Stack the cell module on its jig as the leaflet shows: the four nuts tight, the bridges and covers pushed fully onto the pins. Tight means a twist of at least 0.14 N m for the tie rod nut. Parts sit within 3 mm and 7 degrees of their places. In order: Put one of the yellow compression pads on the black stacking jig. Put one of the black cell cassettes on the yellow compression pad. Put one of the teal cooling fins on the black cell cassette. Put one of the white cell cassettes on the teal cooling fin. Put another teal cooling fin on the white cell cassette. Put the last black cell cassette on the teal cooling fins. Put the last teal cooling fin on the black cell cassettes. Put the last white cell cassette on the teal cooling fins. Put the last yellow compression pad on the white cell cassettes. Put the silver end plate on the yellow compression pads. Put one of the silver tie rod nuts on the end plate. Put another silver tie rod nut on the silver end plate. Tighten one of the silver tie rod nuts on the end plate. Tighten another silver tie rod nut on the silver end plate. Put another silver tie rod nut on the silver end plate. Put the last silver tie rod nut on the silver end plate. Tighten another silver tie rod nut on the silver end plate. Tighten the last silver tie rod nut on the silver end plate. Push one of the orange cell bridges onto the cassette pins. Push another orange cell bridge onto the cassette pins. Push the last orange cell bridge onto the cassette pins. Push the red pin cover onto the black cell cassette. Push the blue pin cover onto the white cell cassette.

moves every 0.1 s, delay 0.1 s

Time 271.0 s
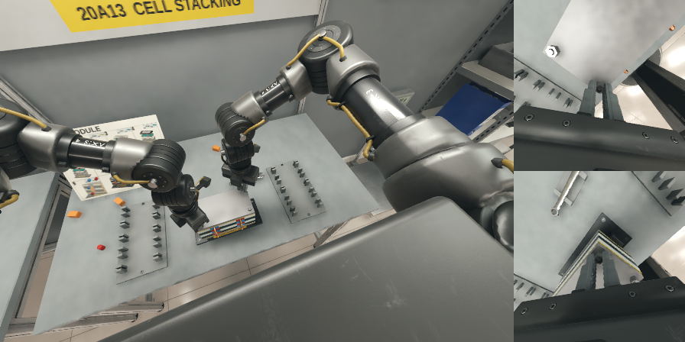C554 R485646336500600501589501455012e534543351 L451646303500600499565500424012e398548302

R501502499499560501500 L500502500500560499500
R501502499499560500500 L500502500500561499500
R501502498499560500500 L500502499500560500500e503495501
R501502498499560500500e504511501 L500502499500560500500
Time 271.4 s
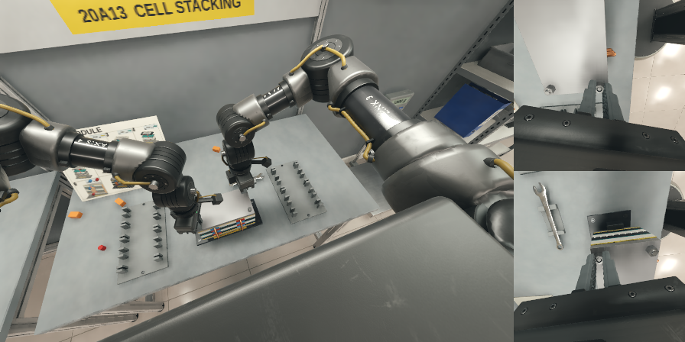C554 R485648336499600501531501405012e536549351 L450648303500600499490500400012e398547302

R501502498499560500500 L500502499500559500500
R501502498499559500500 L500502499500559500500e506492502
R501502498499560500500 L500502499500559500500
R501502497499560500500e501502500 L500502499500559500500
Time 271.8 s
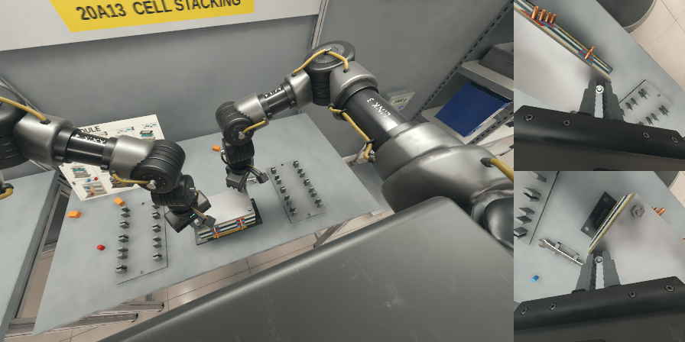C554 R485647336499600501452501412012e538552351 L451647303500600500421500439012e400543302

R501502497499560500500e499500500 L500502499500559500500
R501502497499559500500 L500502499500559500500
R501502497499559500500e501503500 L500502499500559500500
R500502497498560501500e499498500 L500502499500560500500
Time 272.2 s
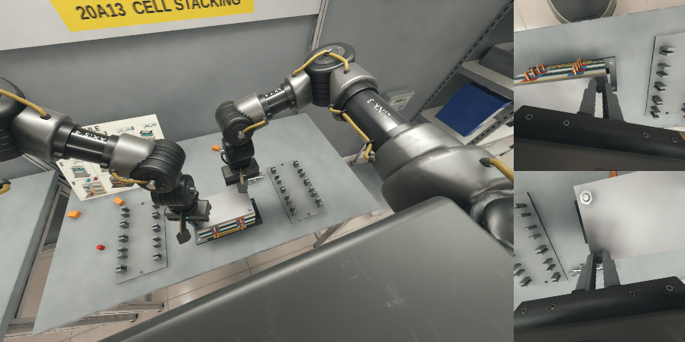C554 R485646337499600501404500473012e538552352 L451646303500600500401500514012e402539303

R500502497498560501500 L500502499500559500500
R500502497499559501500e501506500 L500502499500559500500
R500502497499559500500e498501500 L499502499499559500500
R500502497499560500500 L499502499499560500500
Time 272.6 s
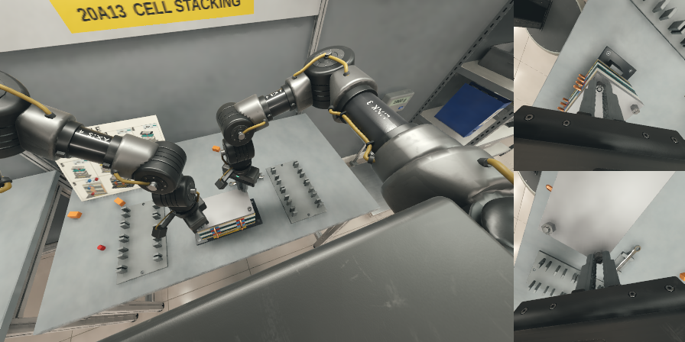C554 R485647337499600501414499551012e538554352 L450647303500600500441500581012e404538303

R499502497499560501500e501505500 L499502499500560500500e499503500
R499502497499560501500e500500500 L499502499500560500500
R499502497499561501500e501499500 L499502499500560500500
R499502498499560501500 L499502499500560500500
